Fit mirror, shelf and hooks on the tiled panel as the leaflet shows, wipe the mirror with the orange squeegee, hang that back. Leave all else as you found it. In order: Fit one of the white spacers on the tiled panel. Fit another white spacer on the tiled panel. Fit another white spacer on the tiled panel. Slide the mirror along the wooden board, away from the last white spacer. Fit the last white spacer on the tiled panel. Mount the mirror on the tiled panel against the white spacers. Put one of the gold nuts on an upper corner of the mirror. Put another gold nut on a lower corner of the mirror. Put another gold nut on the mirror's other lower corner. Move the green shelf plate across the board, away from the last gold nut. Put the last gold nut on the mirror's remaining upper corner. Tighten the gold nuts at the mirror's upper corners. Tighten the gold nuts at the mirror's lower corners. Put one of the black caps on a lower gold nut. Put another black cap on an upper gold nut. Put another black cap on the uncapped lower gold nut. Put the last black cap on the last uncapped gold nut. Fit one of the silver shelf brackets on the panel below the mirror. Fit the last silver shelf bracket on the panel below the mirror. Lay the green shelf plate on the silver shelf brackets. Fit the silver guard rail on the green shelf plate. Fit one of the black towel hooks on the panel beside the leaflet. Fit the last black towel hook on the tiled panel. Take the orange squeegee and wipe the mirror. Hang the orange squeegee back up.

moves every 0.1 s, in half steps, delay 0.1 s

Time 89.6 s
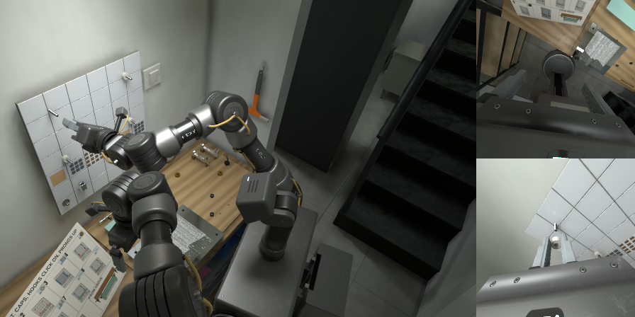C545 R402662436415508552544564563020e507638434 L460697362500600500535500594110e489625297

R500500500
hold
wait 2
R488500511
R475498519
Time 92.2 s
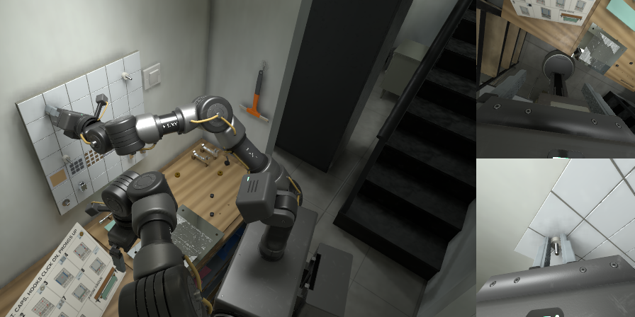C545 R386661447415508552544564563020e499646440 L460697362500600500535500594110e489625297

hold
hold
hold
hold
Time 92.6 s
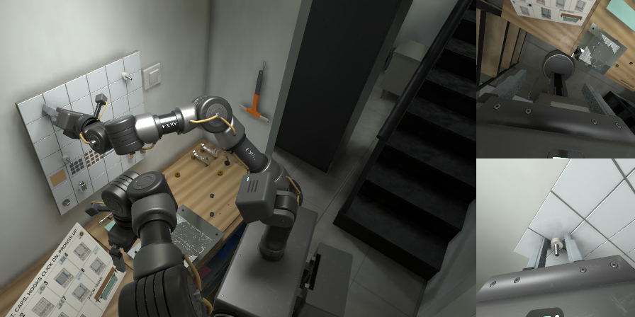C545 R386662448415508552544564562034e498647440 L460697362500600500535500594110e489625297

hold
hold
hold
R525500483
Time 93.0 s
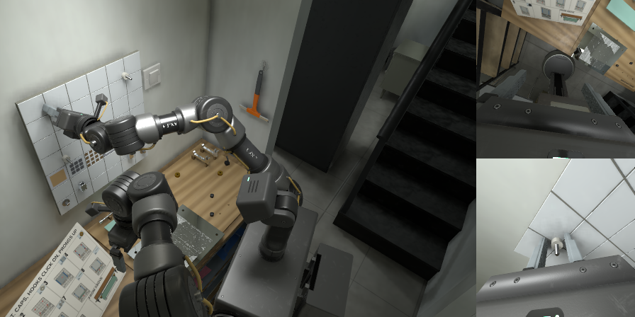C545 R386662448415508552544564563034e498647440 L460697362500600500535500594110e489625297

R549500466
R565496456
R563496456
R549498464
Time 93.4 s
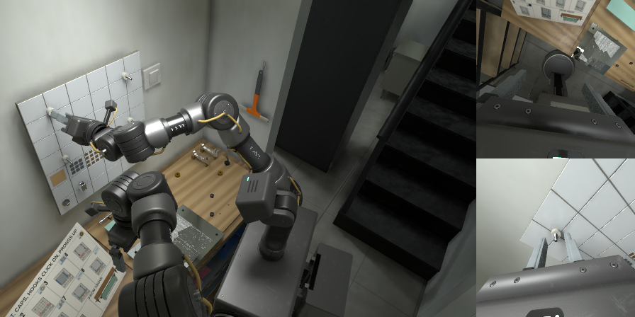C545 R395662441415508552544564563034e502643439 L460697362500600500535500594110e489625297

R531502478
R515502492
R504500499
hold
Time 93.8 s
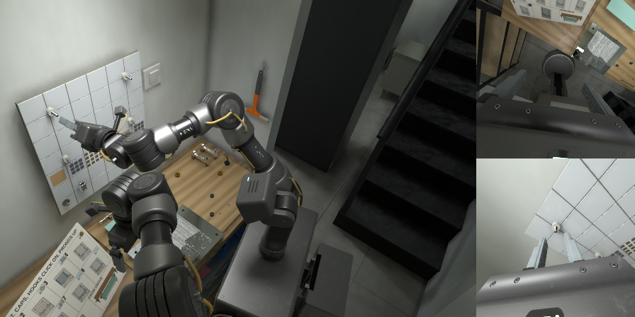C545 R401662437415508552544564563034e505640437 L460697362500600500535500594110e489625297

hold
hold
B500500495
B500500481
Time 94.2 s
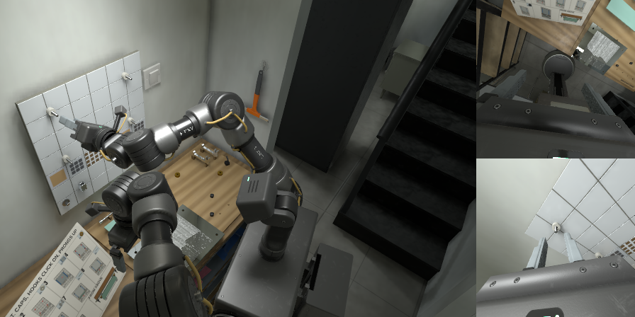C545 R401661437415508552544564563034e505640437 L460697362500600500535500594110e489625297

R501502504 B500500462
L501500506 B500500449
R505500511 B500500445
B500500450
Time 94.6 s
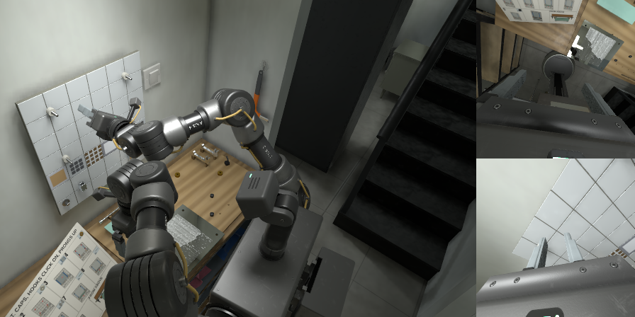C545 R411662455422508562552564557034e513640442 L460697373500600500546500589110e483625304

B500500463
R499498492 B500500483
R495498489
R495500491 L497500492
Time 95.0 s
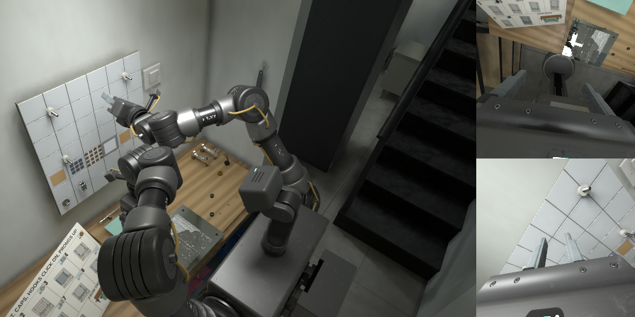C545 R421662468428508569556564552034e522640447 L462697383500600500554500584110e477625313

hold
hold
hold
hold
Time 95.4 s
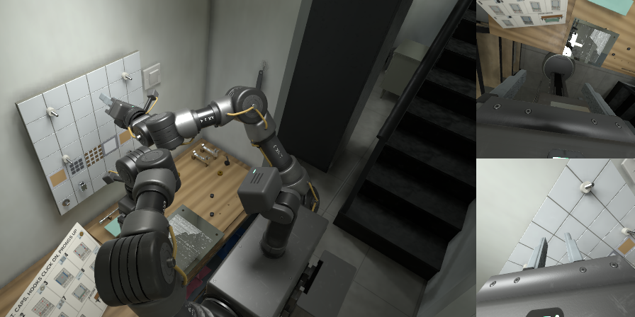C545 R420662467428508568556564552034e522640446 L462697381500600500554500584110e477625312

hold
hold
R512526500492500497507e511492495 L497524504500490500500e467512506
R529554506485500494518e516488502 L494552511500480500500e429526515
